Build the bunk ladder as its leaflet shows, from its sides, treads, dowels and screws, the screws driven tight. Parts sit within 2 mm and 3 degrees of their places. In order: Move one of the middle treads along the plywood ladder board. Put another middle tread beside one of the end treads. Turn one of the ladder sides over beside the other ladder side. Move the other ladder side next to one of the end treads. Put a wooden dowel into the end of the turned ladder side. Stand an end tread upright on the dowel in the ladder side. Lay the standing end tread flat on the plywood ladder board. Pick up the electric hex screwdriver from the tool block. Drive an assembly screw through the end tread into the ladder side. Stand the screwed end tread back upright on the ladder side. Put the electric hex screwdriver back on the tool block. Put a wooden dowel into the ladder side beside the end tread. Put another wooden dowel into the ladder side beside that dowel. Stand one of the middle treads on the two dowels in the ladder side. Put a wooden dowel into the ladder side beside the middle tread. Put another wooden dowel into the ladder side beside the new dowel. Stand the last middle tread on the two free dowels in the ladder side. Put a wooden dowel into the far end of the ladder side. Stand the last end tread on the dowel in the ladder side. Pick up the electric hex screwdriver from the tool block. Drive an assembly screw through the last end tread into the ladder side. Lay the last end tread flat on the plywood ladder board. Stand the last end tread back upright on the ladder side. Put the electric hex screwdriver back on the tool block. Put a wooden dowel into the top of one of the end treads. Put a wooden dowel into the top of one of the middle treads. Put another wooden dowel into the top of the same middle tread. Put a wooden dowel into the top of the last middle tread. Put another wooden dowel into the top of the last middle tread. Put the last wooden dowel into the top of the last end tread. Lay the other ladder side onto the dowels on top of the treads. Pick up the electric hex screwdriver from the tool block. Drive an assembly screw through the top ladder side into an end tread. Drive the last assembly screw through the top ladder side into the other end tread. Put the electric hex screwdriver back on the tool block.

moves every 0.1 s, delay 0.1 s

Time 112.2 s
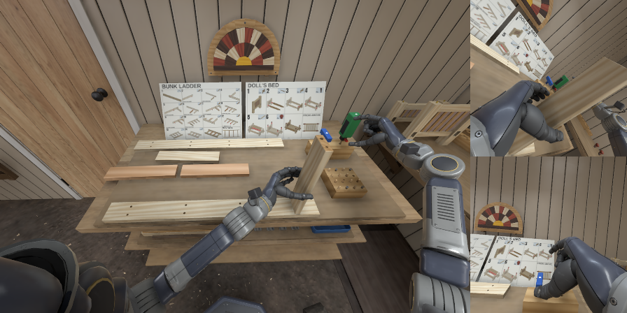C544 R610594377449551569531435570055t515499624i515594625m506543574r490540566l478539559e602617258 L554611331600501505505503400082t515502625i521404626m504405626r488404622l473407608e445639260 E510544

R513512508504512513500
R512512507504512514500
R510510507504512514500
R509509507504512513500
R507509506504512513500
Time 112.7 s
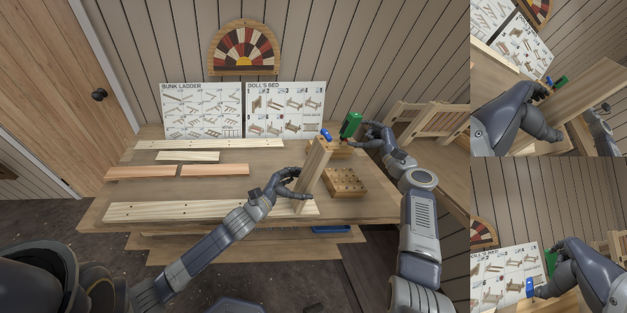C544 R618599382455532583561443555055t515499624i515594625m506543574r490540566l478539559e594623258 L554611331600501505505503400082t515502625i521404626m504405626r488404622l473407608e445639260 E510544

R506509505504512513500
R505507504504512513500
R504506504504511514500e492504500
R503505504503511513500e497501500
R502504504502510512500e496501502
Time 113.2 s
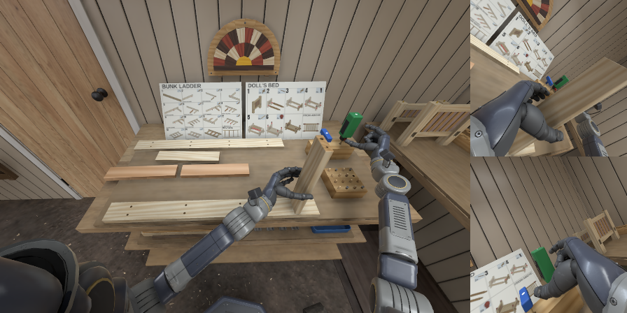C544 R622604385468517593583458536055t515499624i515594625m506543574r490540566l478539559e588626258 L554611331600501505505503400082t515502625i521404626m504405626r488404622l473407608e445639260 E510544

R500498504504509510500e482505510
R500497502503508509500e466508517
R500500501502507509500
R501501501502508510500
R502500501502508511500
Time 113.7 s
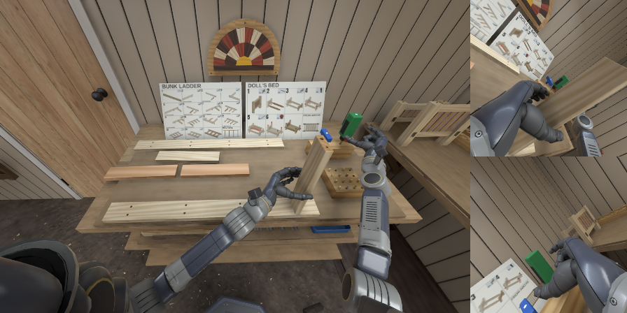C544 R623603387480507598594473521055t515499624i515594625m506543574r490540566l478539559e572629266 L554611331600501505505503400082t515502625i521404626m504405626r488404622l473407608e445639260 E510544

R502499500502509512500
R503497500502510513500e456486528
R503498501501509513500
R504498504501508511500
R502499509501506509500
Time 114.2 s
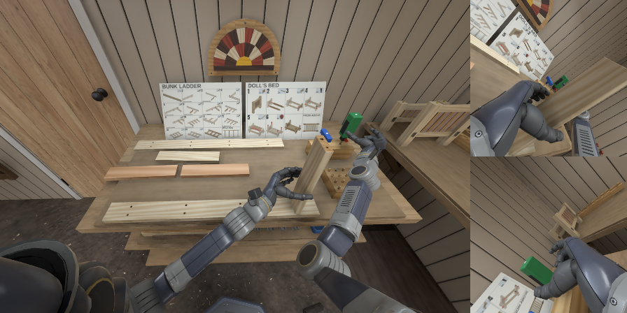C544 R625602388494501600600495506055t515499624i515594625m506543574r490540566l478539559e550621280 L554611331600501505505503400082t515502625i521404626m504405626r488404622l473407608e445639259 E510544

R500499510500503505500
R500499508
R500499504
hold
hold
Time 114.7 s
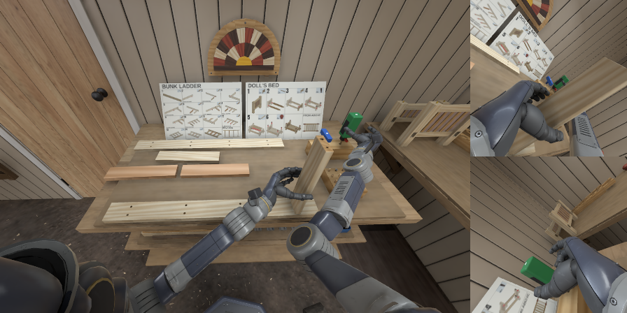C544 R625602392497501600600499503055t515499624i515594625m506543574r490540566l478539559e547616285 L554611331600501505505503400082t515502625i521404626m504405626r488404622l473407608e445639259 E510544

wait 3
R500498499
hold
R500499499
hold
hold
Rm500500501
Rt500498500i501504500m500501512r500499505l501500501
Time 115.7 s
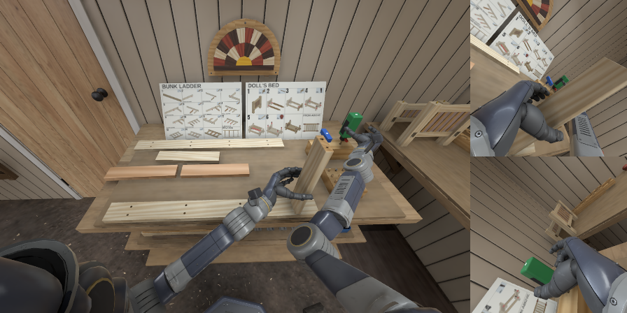C544 R626602392497501600600499503055t515499624i515594625m506543574r490540566l478539559e548616285 L554611331600501505505503400082t515502625i521404626m504405626r488404622l473407608e445639259 E510544

Rt500493500i503508500m499510532r500500523l501498515
Rt500490499i505510499m498539547r498523549l499510538
Rt500491499i505507499m498560539r496556550l493542547
Rm499546520r497559532l492562530
Rm500527502r500542508l494552507
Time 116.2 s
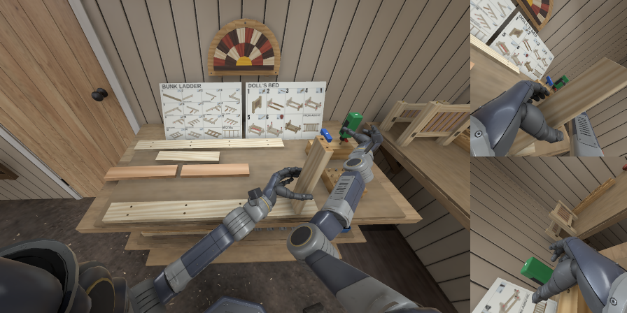C544 R626602392497501600600499503096t515488623i521605624m504597626r486592624l472586610e548616285 L554611331600501505505503400082t515502625i521404626m504405626r488404622l473407608e445639259 E510544

Rm500511499r501521498l499527494
Rr501511498l501511495
Rr500506499l501505498
R499499501t500509501i500492501m500492500r500492500l500495503 L500500499
R499499504i500489501m500489500r500488500 L502500499
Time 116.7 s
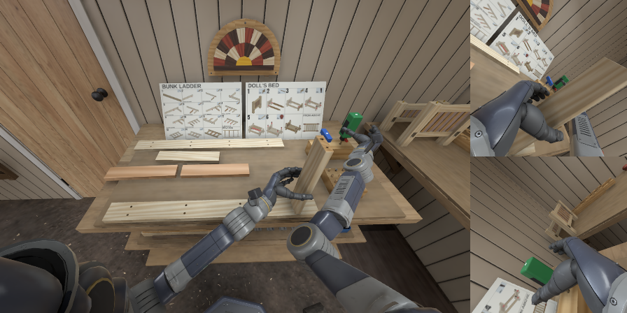C544 R626602393497501600600499503096t515489623i521604625m504604625r487605622l472602604e548616285 L554611331600501505505503400082t515502625i521404626m504405626r488404622l473407608e445639259 E510544

R499498510501500501500t500508501r500490500l500497502 L504500499501498500500
R499499517t500505500i500498499l500498501 L507500498501497500500
R499499521t500516501i500500501m500497500 L510501497501497500500
R499499522t500502500i500500499m500499500 L510501498501496500500
R499499522i500499499 L508500498501496499500
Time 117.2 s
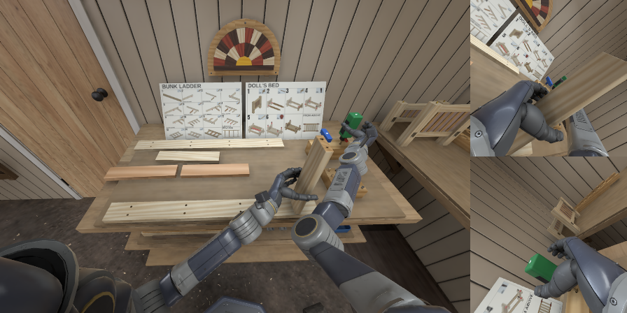C545 R625602402497500600600500503073t515506625i521595627m504594625r488595622l472596607e552610290 L558611331600501509509504401082t515502625i521404626m504405626r488404622l473407608e449639259 E510544

R498499521 L506500498501497499500
R498498520 L504499499
R499499519 L501499499
R499499516
R499499510
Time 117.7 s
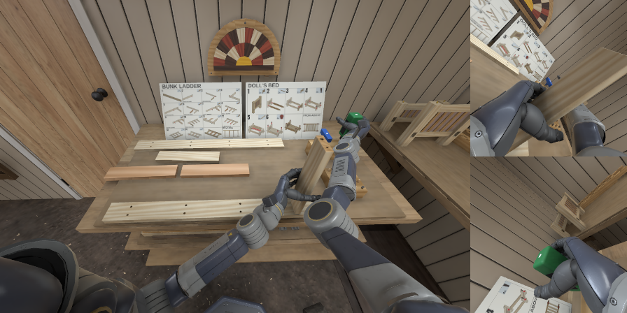C545 R625602413497500600600500503080t515500624i521595625m504594625r488595622l472596607e559602296 L560611331599500512512505401082t515502625i521404626m504405626r488404622l473407608e451639259 E510544

R499498504
hold
R499498499
Ll499496498
Ll498495498
Rt500506500i500493500m500495500r500495500l500496502 Lt500496500i500504500m500505500r500504500l499501501
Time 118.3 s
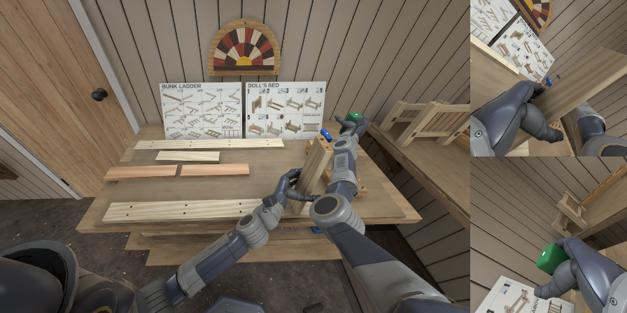C545 R625602415497500600600500503080t515500624i521595625m504594625r488595622l472596607e561600297 L560611331599500512512505401082t515502625i521404626m504405626r488404622l473406607e451639259 E510544

hold
Ri500494500m500495500r500495500 Lt500496500i500504500l500501500
Rt500505500i500494500m500495500r500495500l501496501 Lt500496500i500504500m500505500r500504500
Rt500505500i500494500m500495500r500495500l501493501 Lt500496500i500504500m500505500r500504500l500498499
Rt500505500i500494500m500495500r500495500 Lt500496500i500504500m500505500r500504500
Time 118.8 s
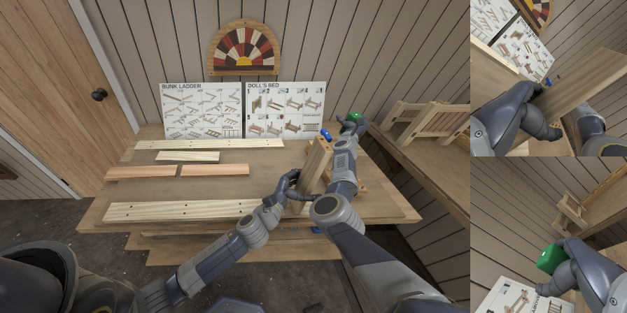C545 R625602415497500600600500503063t515508624i521584625m504586625r488587622l473588609e561600297 L560611331599500512512505401069t515496625i521411626m504412626r488410622l472406607e451639259 E510544

Rt500505500i500494500m500495500r500495500l500495500 Lt500496500i500504500m500505500r500504500
Rt500505500i500495500m500495500r500495500l500496500 Lt500496500i500504500m500505500r500504500
Rt500504500i500495500m500495500r500495500l500495500 Lt500496500i500504500m500505500r500504500
Rt500504500i500495500m500495500r500495500l500495500 Lt500496500i500505500m500505500r500504500
Rt500504500i500495500m500495500r500495500l500495500 Lt500496500i500505500m500505500r499505500
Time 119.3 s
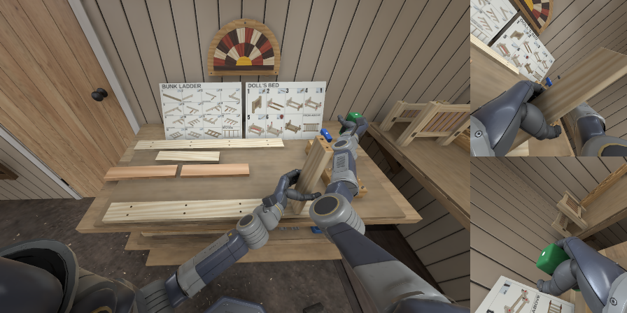C545 R625602415497500600600500503050t515514624i521577625m504579625r488580622l473581609e561600297 L560611331599500512512505401058t515491625i521416626m504419626r488415622l472406607e451639259 E510544

Rt500504500i500496500m500495500r500495500l500496500 Lt500496500i500505500m500506500r499505500
Rt500504500i500496500m500495500r500495500l500495500 Lt500496500i500499500m500506500r500505500
Rt500504500i500496500m500495500r500495500l500495500 Lt500496500m500506500r500505500
Rt500504500i500496500m500495500r500495500l500495500 Lt500496500m500506500r500505500
Rt500504500i500496500m500495500r500495500l500495500 Lt500496500m500506500r500506500
